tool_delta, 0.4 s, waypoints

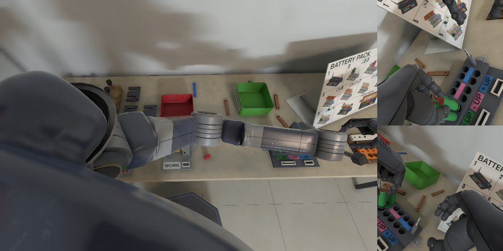R 571 534 250, -32 94 11, -36 -23 90, 40, tips 15 19 125, 24 74 126, 6 74 125, -10 40 66, -21 39 60. L 405 582 249, 0 100 0, -48 0 -88, 5, tips 15 -32 124, 16 -59 126, 7 -45 63, -10 -43 56, -22 -42 51. Base. Head 34 60. Camera 1526, 0 87 49, 100 0 0

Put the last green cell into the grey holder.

R500499500500500500499t500500500i500500500m500500500r500500500l501500500 L499500503500500500495t501486496i502514495m500500500r500500500l501501501 B500500500 E504498
